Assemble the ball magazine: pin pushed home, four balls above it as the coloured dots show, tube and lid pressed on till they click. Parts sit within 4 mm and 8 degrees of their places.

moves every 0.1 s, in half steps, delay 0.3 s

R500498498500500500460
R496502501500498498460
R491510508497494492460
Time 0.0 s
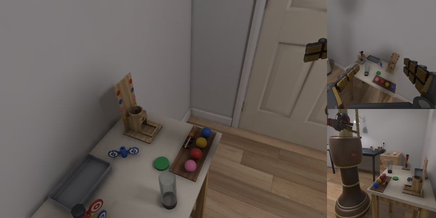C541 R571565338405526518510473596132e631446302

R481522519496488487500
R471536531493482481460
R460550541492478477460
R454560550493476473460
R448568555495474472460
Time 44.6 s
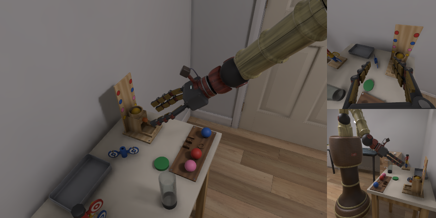C541 R490622379417556505506500600072e585509311

R551496382498468500500
R547498389498468500500
R541504394498468500500
R526508415498472500500
R513510443498478502500
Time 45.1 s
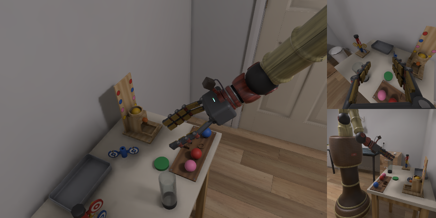C541 R502619352418555486483499599072e591498305

R505512469498486500500
R500510486498492500500
R499504492
Re462472563
Re464468563
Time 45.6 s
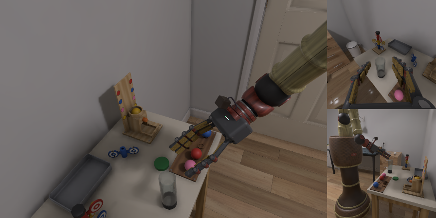C541 R508622334422554470464500593072e591497305

Re466468562
hold
R500504498e490506512
R489524492
R475546486
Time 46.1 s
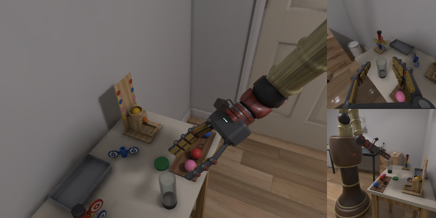C541 R508622333422554468462500593072e590497305

R466564481
R466566481
R471558483
R480544487
R487528492
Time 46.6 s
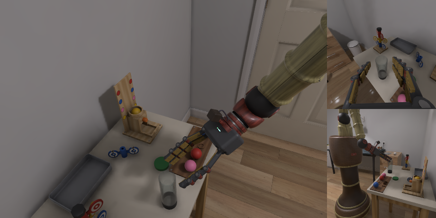C541 R503631331422554468462501592072e586503308

R493516497
hold
R502498500
hold
hold
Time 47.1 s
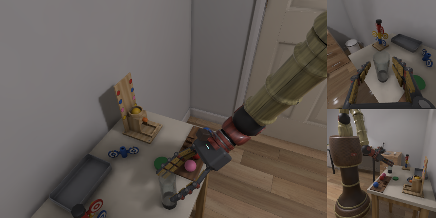C541 R497642328422554468462501593072e580513310

R502496500502500500462
hold
hold
hold
hold
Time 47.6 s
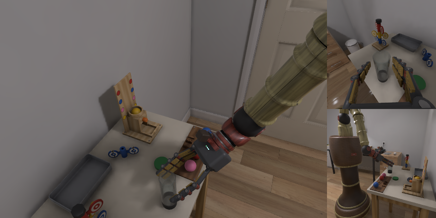C541 R497642328422554468462500593072e580513309

hold
hold
hold
hold
hold
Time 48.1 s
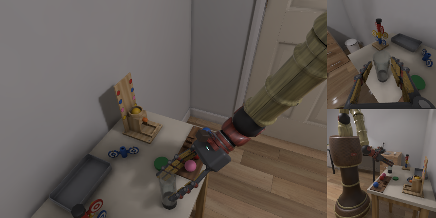C541 R497642328422555468462500593057e580513309

hold
hold
hold
R502484500
R502466502
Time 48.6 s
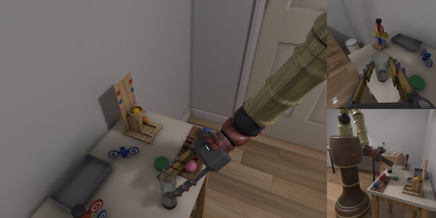C541 R497642328422555468462500593046e580513309

R499446516498506502500
R495432533499514504500
R490428560499522504500
R485428582499526504500
R482436598497528507500
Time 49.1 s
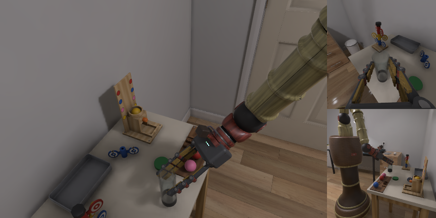C541 R497637330422555470464500593046e581508308

R479442605499530506500
R477452607499530506500
R474454610501530506500
R474460610501530506500
R472464610501530506500
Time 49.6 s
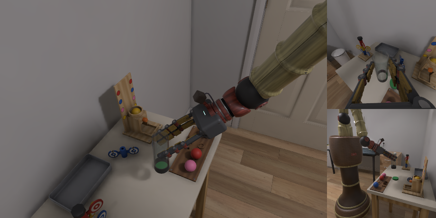C541 R493621350415551487485500599046e584500309

R468468611501530506500
R465474609503532506500
R461482608503532506500
R456488603503532506500
R454496589503528504500
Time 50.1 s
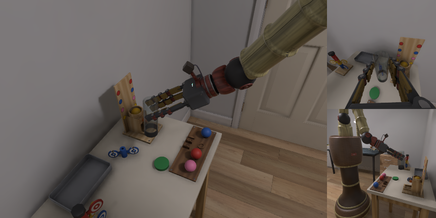C541 R485612378412547509510500600046e583501314

R457506570503524504500
R463510545503516504500
R474510525500510502500
R486504510
hold
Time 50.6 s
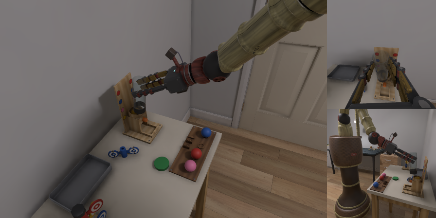C541 R474611403415543530533500594046e576508318

hold
R504498497
hold
hold
hold
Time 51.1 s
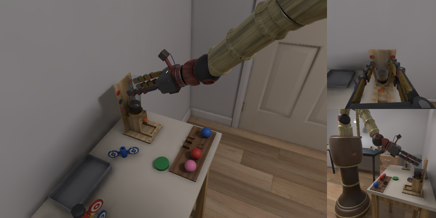C541 R470613406416542534537500593046e573512319

R502496500
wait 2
R504498497
R502504500502502502500
R502510500502504502500
R502512500
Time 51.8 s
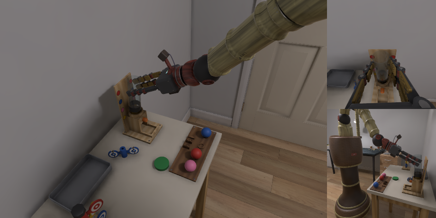C541 R469613406416543534537500593046e573513320

R504506499
R510504496
R512502496
R508500497497500496500
R500502500497500492500
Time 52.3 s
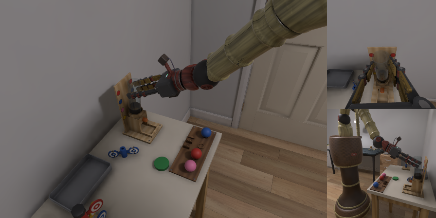C541 R469616406416542536539499592046e573515319

R488504504493500485500
R483502507491500481500
R487496506491500485500
hold
hold
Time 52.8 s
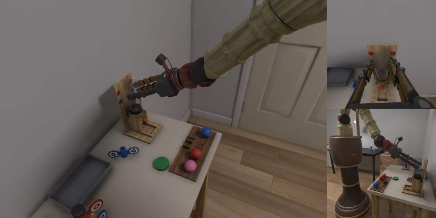C541 R468618407419548534539499592046e571514320

hold
hold
hold
hold
R502492500
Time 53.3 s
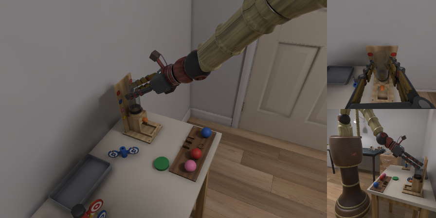C541 R467618408422553533539500592046e569510322

hold
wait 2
R502504498500500500500
R502510498497500496500
R501514496
R505520493497500496500
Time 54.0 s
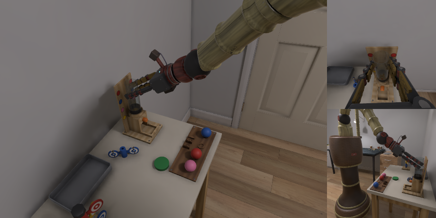C541 R467617408422553533539500592046e569510322

R507526491497500496500
R507530491
R507530491495500495500
hold
R507522491497500496500
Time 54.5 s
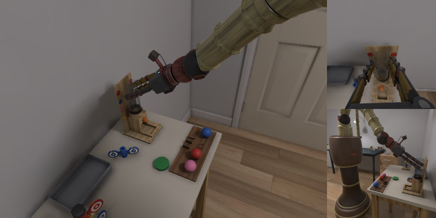C541 R466618408423554533539500592046e568511323

R507514493498500498500
R505506493498500500500
R505502495
R505500495
R505500495500500500500
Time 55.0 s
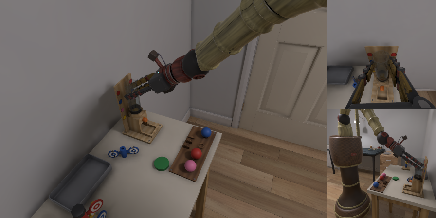C541 R466618408423555533539500592046e567511323

hold
hold
R504494497
hold
hold
hold
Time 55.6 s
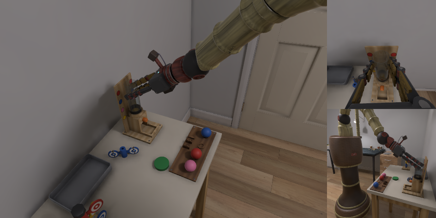C541 R466618408423555533539500592046e568510323

hold
hold
hold
hold
R504496497500500500513
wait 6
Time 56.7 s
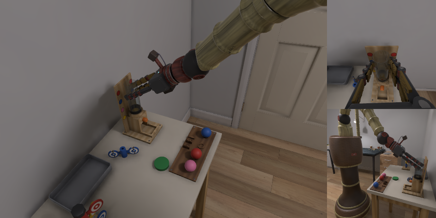C541 R466618408423555533539500592051e568510322

R513496494
R532494485
R553492477500498500500
R570488470500494500500
R572494468500484500500
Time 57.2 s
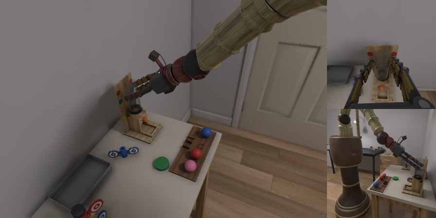C541 R468618407423555533539500592059e568510322

R562502468502472498500
R553512467501462496500
R549518464501460496500
R548520462501460496500
R548518460504458497500
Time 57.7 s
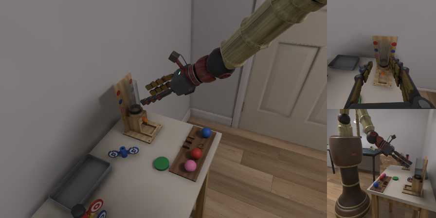C541 R483617400420555523526498596059e576504321

R550518459504458497500
R548522460504458497500
R548524460504460497500
R544524460504458497500
R544524460504458497500
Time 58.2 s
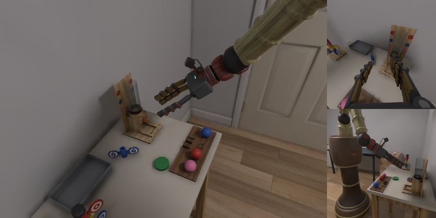C541 R494623390418557496492496600059e582505329

R542526461504458497500
R542526461504460499500
R542526459504460499500
R540526461506460499500
R538528461506460499500
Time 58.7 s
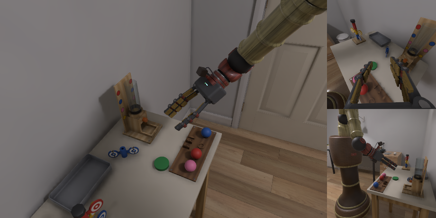C541 R505630381425559470458493590059e584510336

R536530462506460499500
R534530460504460499500
R530530463504460499500
R527532465504462501500
R521530468504466501500
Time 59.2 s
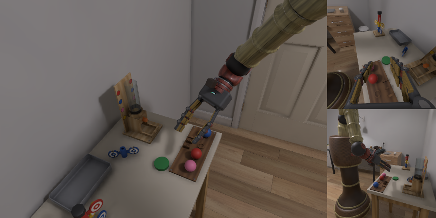C541 R515638371440561449430489570059e584517340

R516526473504470501500
R509520480504478501500
R504516485502486500500
R500510490502492500500
Re493526497
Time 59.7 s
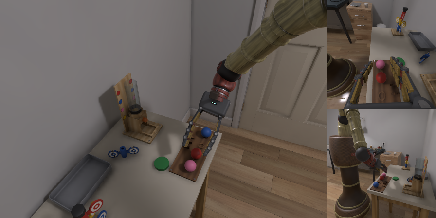C541 R520646364457563435412486546059e580525342

hold
hold
hold
R492516491500502500489
R485536484
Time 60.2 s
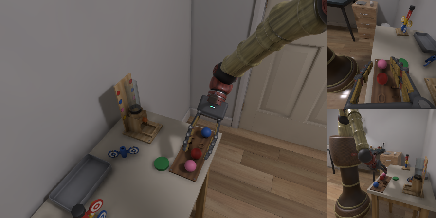C541 R520648363460563434410486541059e579528341

R482548477498502498500
R485542480
R490530486
R494518489e495528497
hold
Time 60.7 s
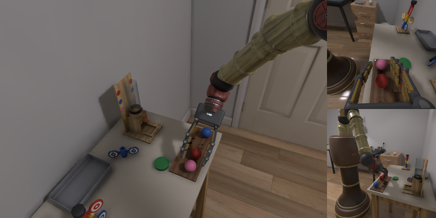C541 R517655360460563433410487542059e577533341

hold
R500494502
hold
hold
hold
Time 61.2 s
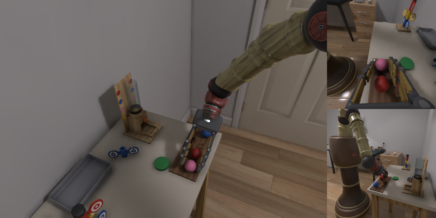C541 R516659358459563434410487542048e576537340

R502496498502500500483
hold
hold
hold
hold
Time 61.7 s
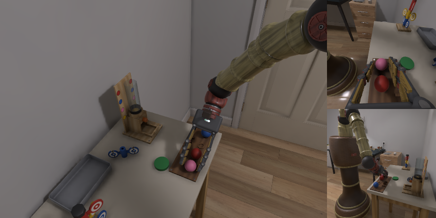C541 R516659358460564434410487542048e576537340

hold
hold
hold
hold
hold
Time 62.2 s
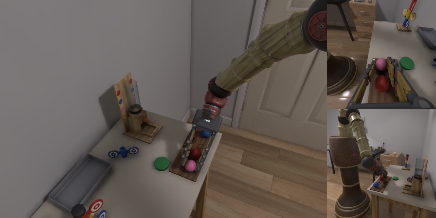C541 R516659358460564434410487542037e576537340

R502494500
R504478501
R505458507
R501434516498508502500
R492420528498516502500
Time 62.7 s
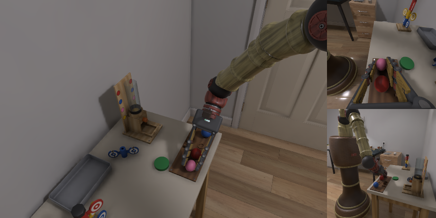C541 R516659358460564434410487542033e576537340

R478410540496524501500
R464408551496530501500
R455412556496532501500e504464501
R449414559496534503500e504472499
R445416562494534503500
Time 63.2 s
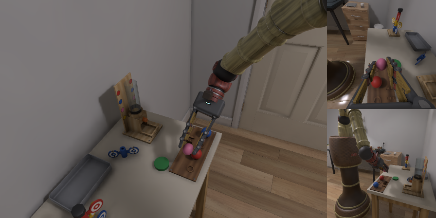C541 R513642365451562439416487553033e578525340

R443420560494534503500
R439424563496534503500
R437426563496536503500
R437428563497538505500
R435430563499538504500
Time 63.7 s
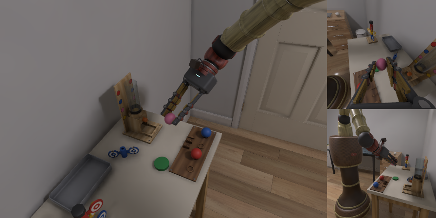C541 R499621381435560453436489576033e580514339

R433432564499538504500
R432436564499538504500
R433450560497540505500
R436460553499540504500
R448476539499534504500
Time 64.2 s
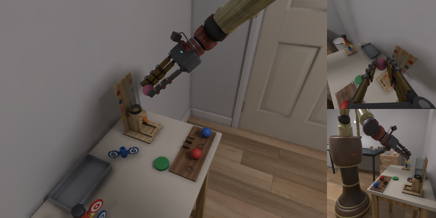C541 R483605397421557475463489592033e577505337

R463490524501528504500
R478506512500518502500
R487512504
R494514499
R498508498
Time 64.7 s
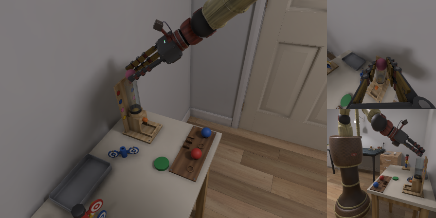C541 R469599408416554498491490599033e573502334

hold
hold
hold
hold
hold
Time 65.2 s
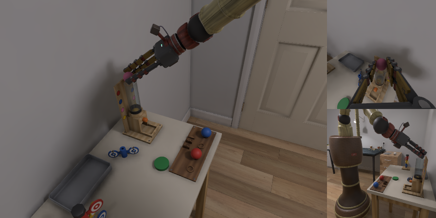C541 R467601409416554499493490599033e571504334

hold
hold
R504496499
hold
hold
hold
R502496500500500500514
Re498520500
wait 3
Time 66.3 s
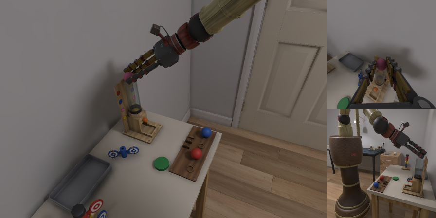C541 R467601409416554499493490599033e571505334

hold
R512492498
R526486498
R546484498
R566490495502502500500
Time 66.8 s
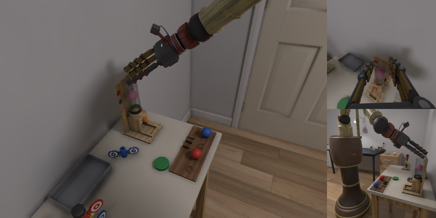C541 R467601409416554499493490599047e571505334

R583506488502502498500
R594524482
R600538479501500496500e540506499
R600546479501500494500
R596550478
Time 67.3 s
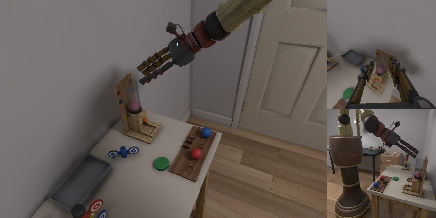C541 R482601408416555501494489599048e578500332

R595550476501500496500
R593556475501502496500
R591558475501502496500
R589560475501500496500
R589564473501500494500
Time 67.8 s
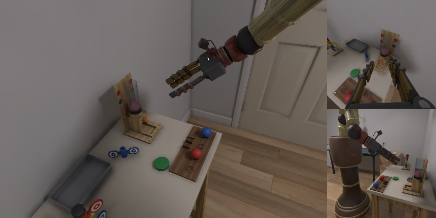C541 R506614402418558502494488599048e589500331

R585566476
R581568476501502496500
R577570477501502494500
R569570478
R554564481501502496500
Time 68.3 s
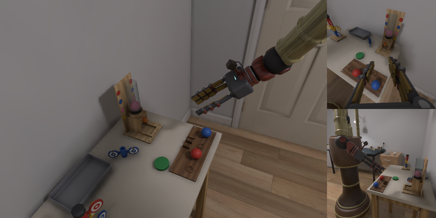C541 R528630396420560503495488599048e598504331

R530550487501502496500
R511528494
R501516496
R499508496
R498502498
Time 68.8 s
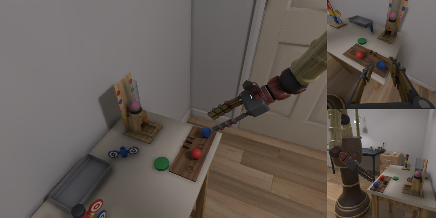C541 R542646393422563505496487599048e605513333

hold
R500496498
hold
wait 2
R497496496
hold
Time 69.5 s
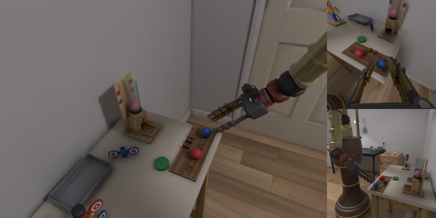C541 R542648392423563505496487599048e605515334

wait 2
R489516498502500500500
R479536497502500498500
R473548498
R476542502
R484532501
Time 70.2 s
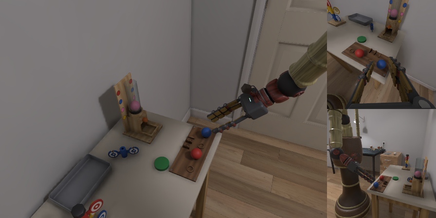C541 R541649393423563506496486599048e604516334

R489518498
R496504499
hold
hold
hold
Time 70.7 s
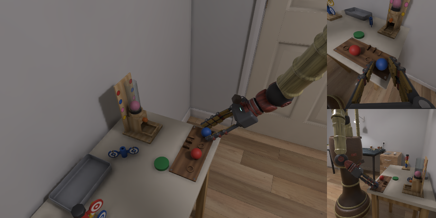C541 R536659393423564505496487599048e601525336

R500496498502502500483
Re500514490
R500496498500500500500
R502498498
hold
